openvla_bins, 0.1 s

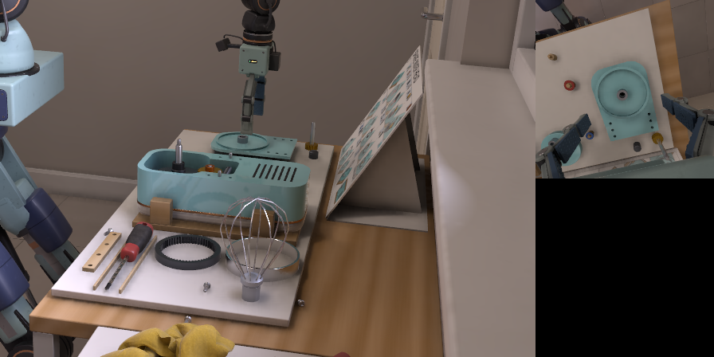R -34 -121 1913, -7 93 36, 15 -34 93, 138. Base. Camera 1366, 6 -93 -35

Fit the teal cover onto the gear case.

127 135 131 128 128 128 255 128 128 128
